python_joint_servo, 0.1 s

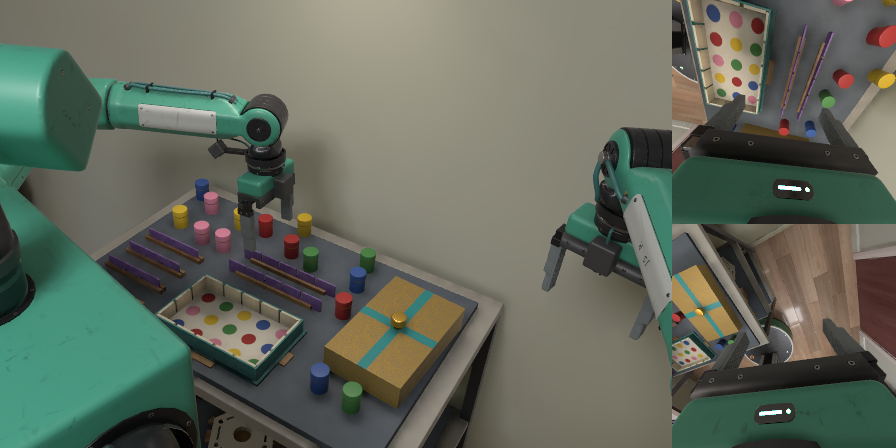R joints 101 46 -85 86 -83 103 -139, 647 -302 316, 0 0 -100, 0 -100 0, 110. L joints 89 51 -89 103 93 -87 -22, 579 248 171, -2 -7 -100, 96 27 -4, 110. Torso joints 626. Base. Camera -39 -472 858, 61 55 -58, 70 -72 5
right.servo_j([1.758, 0.801, -1.486, 1.501, -1.456, 1.796, -2.423])
right.gripper.move(0.110)
left.servo_j([1.556, 0.883, -1.562, 1.805, 1.621, -1.523, -0.376])
left.gripper.move(0.110)
torso.move(0.626)
base.move(0.000, 0.000, 0.000)

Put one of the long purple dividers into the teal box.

right.servo_j([1.759, 0.801, -1.489, 1.500, -1.455, 1.795, -2.424])
left.servo_j([1.605, 0.873, -1.621, 1.801, 1.616, -1.514, -0.397])
torso.move(0.625)
